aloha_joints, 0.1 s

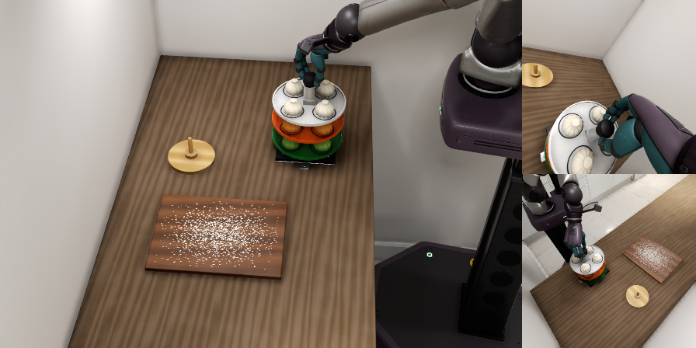R joints -77 36 -70 122 6 23 54, 469 50 215, 0 0 -100, 75 -66 0, 31, tips 14 23 125, 24 69 126, 7 70 125, -10 40 66, -21 39 60. Torso joints 815. Base. Camera 235 1464 1309, 17 -69 -71, -97 -24 0
[-1.337, 0.630, -1.213, 2.128, 0.112, 0.394, 0.944, 0.32, 0.014, 0.023, 0.125, 0.024, 0.069, 0.126, 0.007, 0.070, 0.125, -0.010, 0.040, 0.066, -0.021, 0.039, 0.060, 0.815, 0.000, 0.000, 0.000]

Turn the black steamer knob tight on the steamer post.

[-1.346, 0.850, -1.282, 1.968, 0.247, 0.758, 1.257, 0.31, 0.015, 0.022, 0.125, 0.024, 0.068, 0.126, 0.007, 0.066, 0.125, -0.010, 0.040, 0.066, -0.021, 0.039, 0.059, 0.815, 0.000, 0.000, 0.000]
